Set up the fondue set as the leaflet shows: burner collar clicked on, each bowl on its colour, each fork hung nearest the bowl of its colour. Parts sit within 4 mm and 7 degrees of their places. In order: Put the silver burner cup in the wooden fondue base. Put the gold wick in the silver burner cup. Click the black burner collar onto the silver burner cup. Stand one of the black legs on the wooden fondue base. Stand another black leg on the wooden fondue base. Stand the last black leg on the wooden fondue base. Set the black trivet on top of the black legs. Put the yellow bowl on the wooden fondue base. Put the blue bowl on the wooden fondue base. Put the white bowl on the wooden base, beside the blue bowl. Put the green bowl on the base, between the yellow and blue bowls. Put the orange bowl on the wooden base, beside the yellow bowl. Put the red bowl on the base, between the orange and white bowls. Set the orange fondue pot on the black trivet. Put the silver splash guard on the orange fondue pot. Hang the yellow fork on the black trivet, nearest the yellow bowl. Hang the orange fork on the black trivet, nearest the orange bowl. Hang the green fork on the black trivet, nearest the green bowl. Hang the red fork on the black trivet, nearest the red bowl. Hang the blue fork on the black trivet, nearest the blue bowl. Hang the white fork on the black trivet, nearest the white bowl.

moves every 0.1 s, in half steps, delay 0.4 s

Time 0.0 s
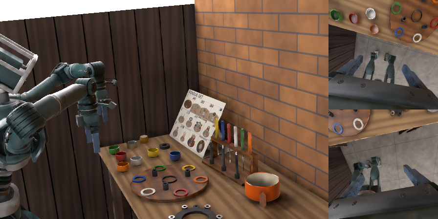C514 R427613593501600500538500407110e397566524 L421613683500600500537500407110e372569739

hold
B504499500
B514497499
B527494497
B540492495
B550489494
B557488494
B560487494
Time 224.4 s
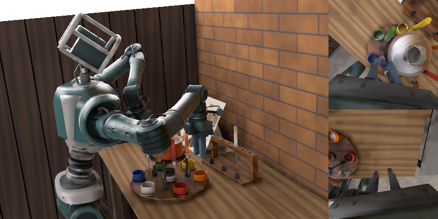C514 R521625582500600500551500414026e486582517 L469635671517596521577501436025e461552728

R531500573503500493500 L500450518498500500500
R539500592504500491500 L498450537497500503500
R543500601506502490500e565470569 L493468569495500505500e422508583
R544500603506502490500 L490490594492502508500e400532604
R544500603506502488500 L489500607490500508500
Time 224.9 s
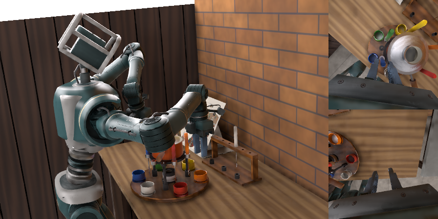C514 R523625588502600500550499413031e493579523 L469630671517596521577500436025e457550732

R544500603508502488500 L490502609492500508500
R544500603508502488500 L490504609492500508500
R545500601506502488500 L492502608492500508500
R544500603506502488500 L490502609492500508500
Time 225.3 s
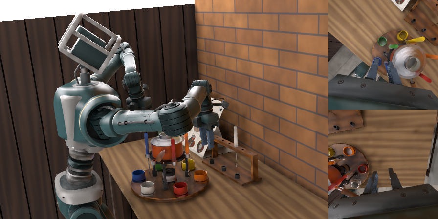C514 R532624610509600504549499413031e506573539 L468624687513598516577500436025e437556752

R544498603508502488500 L490502609492500508500
R543498601508502490500 L492502608494500508500
R545498599506502488500e514492591 L491502607494500508500
R545500601506500488500 L493502588494500508500
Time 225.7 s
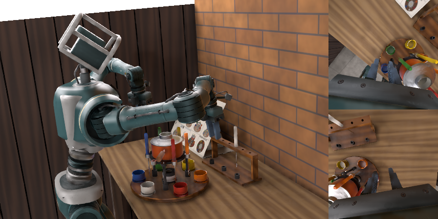C514 R542625632517598508547499412031e515572558 L465624711507599508577500436025e411571765

R546498602506500488500 L494502563495500505500
R546498602508502488500 L499500533
R545500599508502488500
R541508583506502490500
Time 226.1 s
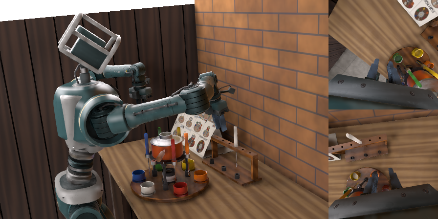C514 R551624654524596512546499411031e519571578 L463625733502600501576499436025e395580766

R535516566505502493500 L500500500
R525522539
R516524515
R511516502
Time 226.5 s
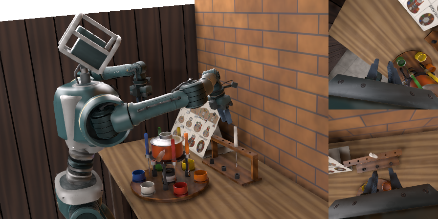C514 R560625676531594516545500411031e518574598 L463625739500600500576500435025e393581766

hold
hold
hold
hold
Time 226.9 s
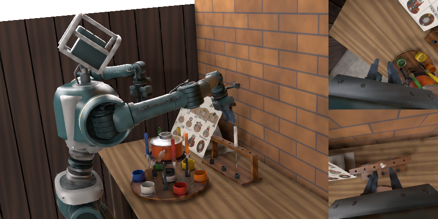C514 R565629683533593517544500410031e517577605 L463625739500600500576500435025e393581766

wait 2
R505512505500498498500
R512526510
R515540513
R515542511
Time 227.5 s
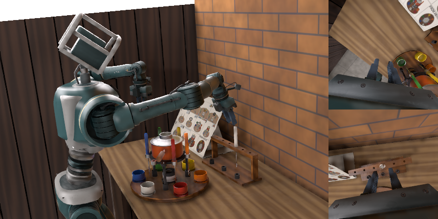C514 R565629683533593517544500410031e517577605 L463625739500600500576500435025e393581766

R512532508
R507518505500500498469
R504510501
hold
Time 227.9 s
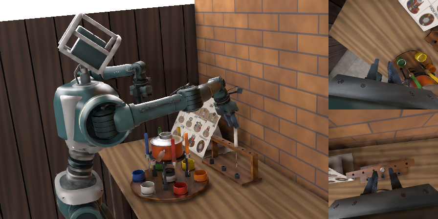C514 R568637685533593517545500411031e516582609 L463625739500600500576500435025e393581766

R500502500
hold
hold
hold
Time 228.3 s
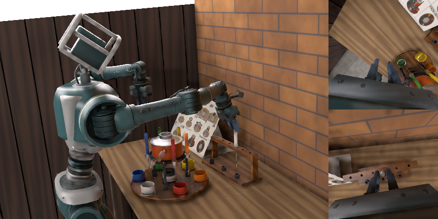C514 R569640686534593517545499411015e516583610 L463625739500600500576500435025e393581766

hold
R500482500
R500460500
R502432500
R502416500
R500408502
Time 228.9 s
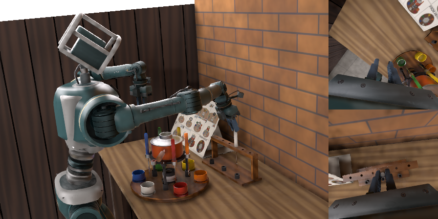C514 R569639686534593516545499411014e515583610 L463625739500600500576500435025e393581766

R498408502
R496408499500498500500
R488412494500496500500
R470420486500488500500
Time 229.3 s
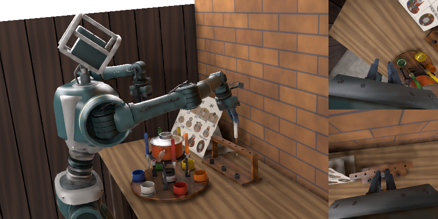C514 R569624685534593517545500411014e514575611 L463625739500600500576500435025e393581766

R450426478500480502500
R432432470500472502500
R421436467500468502500
R416442466498468502500
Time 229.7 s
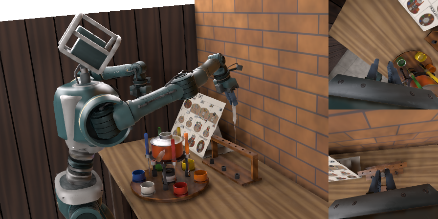C514 R567605685534592518548500412014e512566609 L463625739500600500576500435025e393581766

R414448464498468502500
R409458461498468502500
R407472459500466502500e498484437
R402484458500466502500
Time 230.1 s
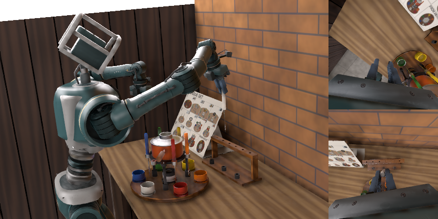C514 R552590678529592525565500424014e514558595 L463625739500600500576500435025e393581766

R398494457498468502500
R396500456498468502500
R398502455498466502500
R395502454498466502500
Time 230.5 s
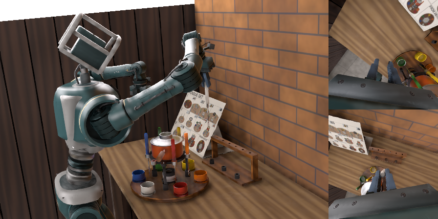C514 R533582670523592531581500442014e513555581 L463625739500600500576500435025e393581766

R395502454498466502500e493498461
R396502456498468502500e492496465
R396502456499466504500e493498471
R402508458499466504500
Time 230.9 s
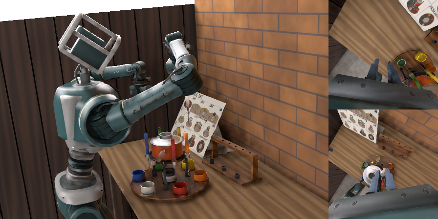C514 R511581660515593535593499463014e513556571 L463625739500600500576500435025e393581766

R416520464500466502500
R439550473500466502500
R462576484498468502500
R482588494498472502500e517550492
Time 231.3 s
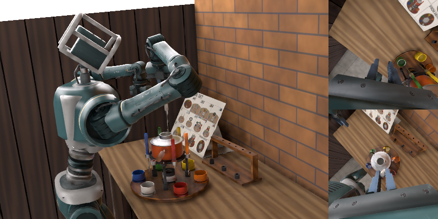C514 R488582651505593537599500487014e511555564 L463625739500600500576500435025e393581766

R493586497500478502500e512548491
R498562498500488500500
R498538498
R498520500
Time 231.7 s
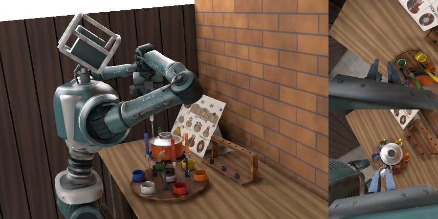C514 R477594646496593537599500511014e514563562 L463625739500600500576500435025e393581766

R500508500
hold
hold
hold
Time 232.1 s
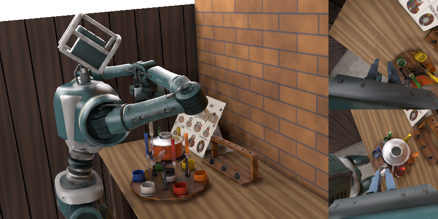C514 R476606646493593536598500518014e516569561 L463625739500600500576500435025e393581766

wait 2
R497500515502500500500
R496502530504500499500
R496510528
R497520515502500500500
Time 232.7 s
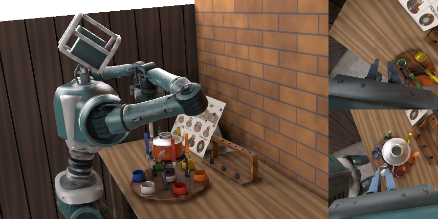C514 R477606646493593536598500518014e516569561 L463625739500600500576500435025e393581766

R499534504
R500548500
R500568500e506530499
R500582498
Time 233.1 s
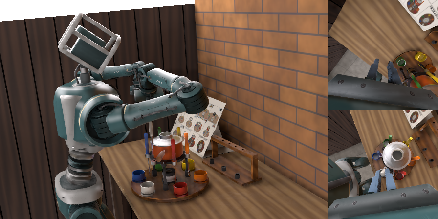C514 R476609651494592538598499518014e517569566 L463625739500600500576500435025e393581766

R500582498
R500576498
R500552500
R498528500
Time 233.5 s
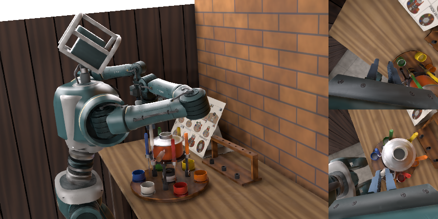C514 R476622651494592538598499518014e518576566 L463625739500600500576500435025e393581766

R500510500
R500502500
hold
R500500500
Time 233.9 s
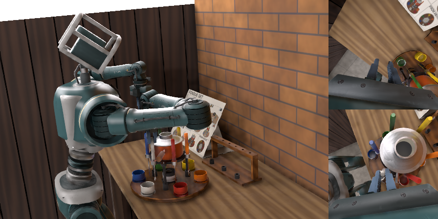C514 R476634651494592538598499518014e519584567 L463625739500600500576500435025e393581766

R500500500500500500512
hold
hold
hold
hold
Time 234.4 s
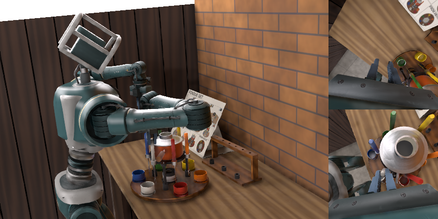C514 R476635651494592538598499518016e519584567 L463625739500600500576500435025e393581766

hold
R500480500
R502460498
R510450488498504500500
R519450473496512501500
R534466451493522504500e479476441
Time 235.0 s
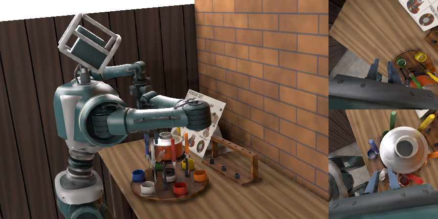C514 R476634651494592538598499518026e519583567 L463625739500600500576500435025e393581766

R546488432489530505500e472490420
R552500421487534505500e464500414
R552502421487534505500
R554502420487536505500
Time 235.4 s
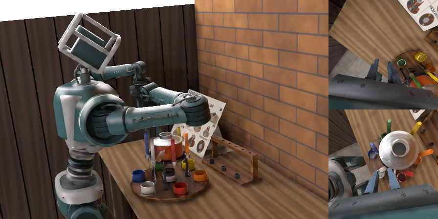C514 R479624647496593537599500512026e517577559 L463625739500600500576500435025e393581766

R554502420485536505500
R552500421485536505500
R554500420486534503500
R553502418486534503500
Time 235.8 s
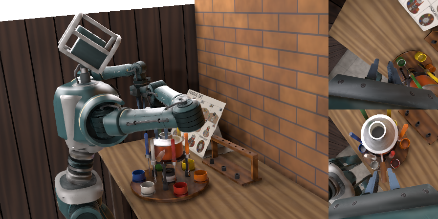C514 R490623630500596529599504487026e508579540 L463625739500600500576500435025e393581766

R551502419485536505500
R551502419485536505500
R554500420484534504500
R554500420486534503500
